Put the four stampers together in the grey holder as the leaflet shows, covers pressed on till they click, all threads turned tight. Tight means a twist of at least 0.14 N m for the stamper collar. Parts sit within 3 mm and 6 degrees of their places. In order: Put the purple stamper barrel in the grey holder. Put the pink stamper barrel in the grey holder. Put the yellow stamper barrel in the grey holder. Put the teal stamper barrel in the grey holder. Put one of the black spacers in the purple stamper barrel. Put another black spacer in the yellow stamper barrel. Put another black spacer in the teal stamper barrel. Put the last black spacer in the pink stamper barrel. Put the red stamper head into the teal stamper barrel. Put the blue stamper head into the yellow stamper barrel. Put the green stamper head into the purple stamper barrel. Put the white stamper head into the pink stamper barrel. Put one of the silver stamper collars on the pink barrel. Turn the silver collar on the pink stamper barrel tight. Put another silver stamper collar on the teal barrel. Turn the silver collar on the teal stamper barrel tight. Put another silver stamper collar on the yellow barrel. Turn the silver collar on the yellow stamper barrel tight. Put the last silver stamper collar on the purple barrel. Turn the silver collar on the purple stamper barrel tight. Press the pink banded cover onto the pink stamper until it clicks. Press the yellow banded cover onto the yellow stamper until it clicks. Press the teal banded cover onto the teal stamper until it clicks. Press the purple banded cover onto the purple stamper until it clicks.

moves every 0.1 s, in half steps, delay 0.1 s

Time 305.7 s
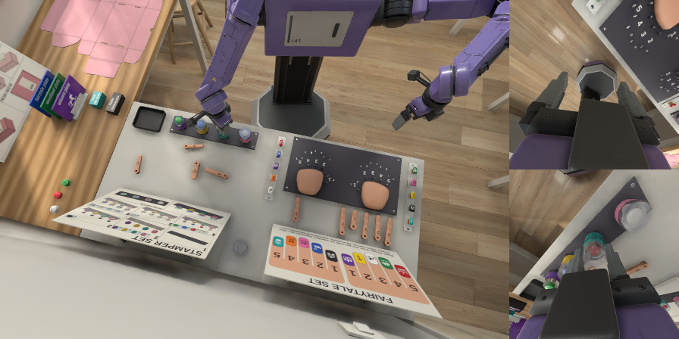C573 R465730360500600501564500423042e502615404 L620707354500600500407500462094e675654418

R500510500500548500500e499504493
R500510500500544500500e501504493
R499508501499532501500
R499504501
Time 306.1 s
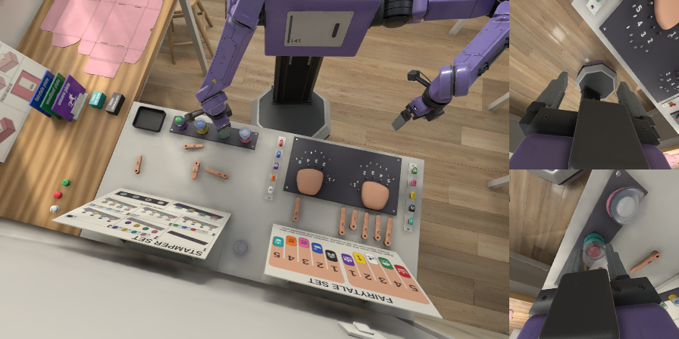C573 R465732360500600501542500409042e502615403 L620707354500600500407500462094e675654418

hold
R500500500500502500500
hold
hold
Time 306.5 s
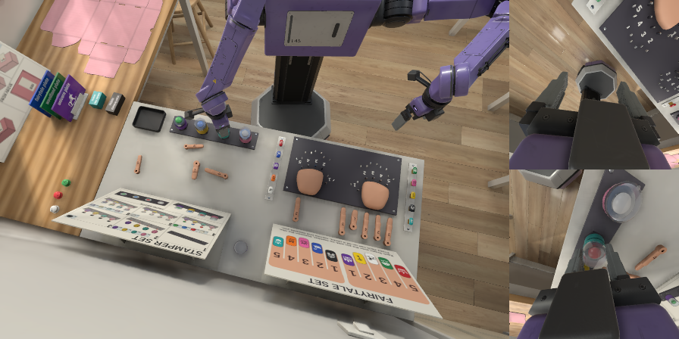C573 R465732360500600500538500407042e503615403 L620708354500600500407500462094e675654418

R500510500
R500518500
R500524500
R500522500
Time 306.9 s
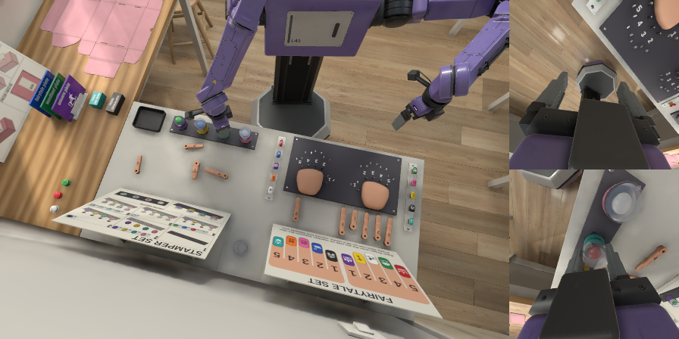C573 R465733360500600500537500407042e502616402 L620707354500600500407500462094e675654418

R500524500
hold
R499514501
R499504501
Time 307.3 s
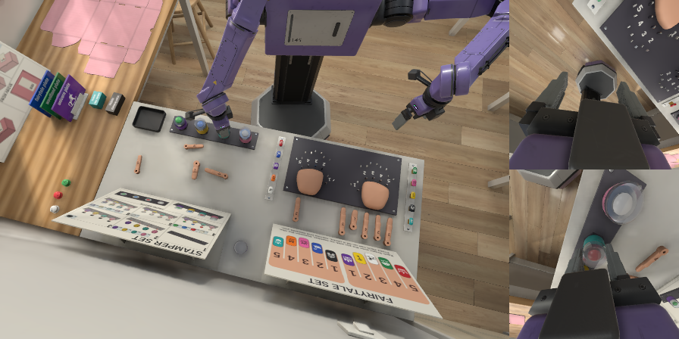C573 R465734360500600500537500407042e502616401 L621707355500600500407500462094e675654418

R499498501
R499492501
hold
hold
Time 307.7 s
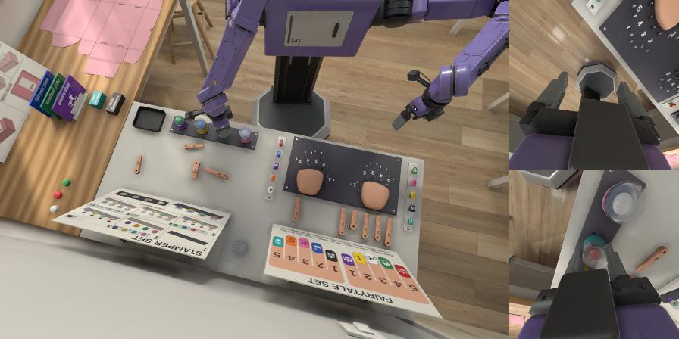C573 R465733360500600500537500407042e502616402 L620708354500600500407500462094e675654418

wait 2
R500498500
hold
R500500500
R500504500
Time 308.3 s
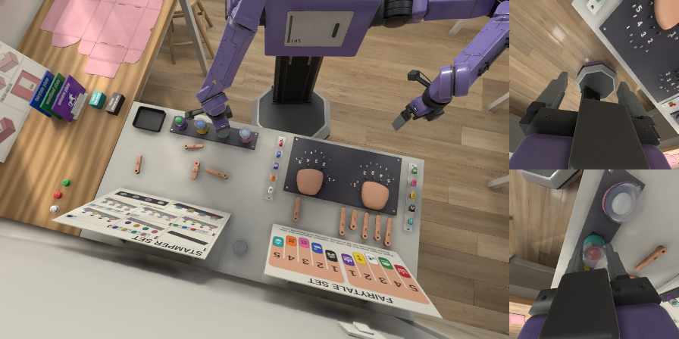C573 R465732360500600500537500407042e503616403 L620707354500600500407500462094e675654418

R499506501
R499506501
R499504501500500500515
hold
